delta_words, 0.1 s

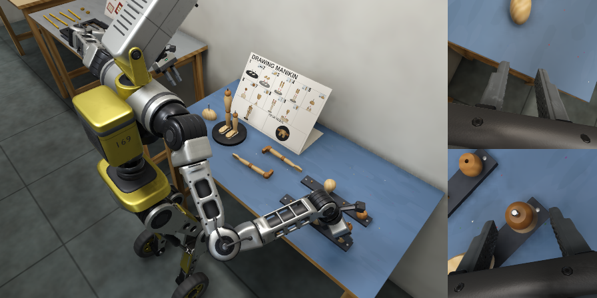R 367 895 506, 53 84 10, 17 0 -98, 62. L -235 824 1242, 48 82 -32, -56 1 -83, 31. Base. Camera 979, -1 72 70, 100 1 0

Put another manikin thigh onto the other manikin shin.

R right 9 down 14 away 1 tipaway 0 L right 0 B500500500
